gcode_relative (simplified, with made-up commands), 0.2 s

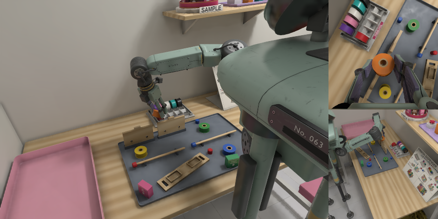R 686 193 159, 17 -28 -94, -85 -53 0, 54. Base. Camera -148 392 668, 83 -23 -51, -30 -95 -7

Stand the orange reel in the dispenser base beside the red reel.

G91 G1 X18.0 Y-12.4 Z-1.0 A6.1 B4.2 C-3.5 S44.2
